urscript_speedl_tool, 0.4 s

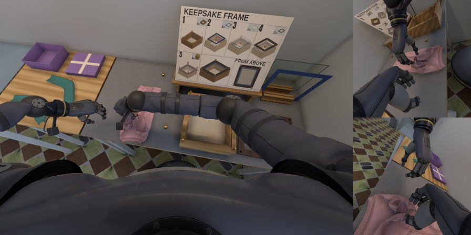R -234 618 283, 0 100 0, -90 0 43, 33, tips 15 23 124, 21 71 126, 4 70 125, -13 71 122, -27 73 109. L -370 606 261, 0 100 0, -87 0 -50, 35, tips 15 -22 124, 21 -72 125, 4 -71 125, -13 -72 122, -27 -74 109. Base. Head 0 66. Camera 1468, 0 91 41, 100 0 0

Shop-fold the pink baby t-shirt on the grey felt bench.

speedl(in_tool([0.028, -0.081, -0.011, 0.00, 0.00, 0.29]), a=5) # right
rq_move(167) # right
set_thumb([0.000, 0.000, 0.000]) # right
set_index([0.000, 0.000, 0.000]) # right
set_middle([0.000, 0.000, 0.000]) # right
set_ring([0.000, 0.000, 0.000]) # right
set_little([0.000, 0.000, 0.000]) # right
speedl(in_tool([0.000, 0.000, 0.000, 0.00, 0.00, 0.00]), a=5) # left
rq_move(162) # left
set_thumb([0.000, 0.000, 0.000]) # left
set_index([0.000, 0.000, 0.000]) # left
set_middle([0.000, 0.000, 0.000]) # left
set_ring([0.000, 0.000, 0.000]) # left
set_little([0.000, 0.000, 0.000]) # left
set_base([0.000, 0.000, 0.000])
set_head([0.00, 0.00])
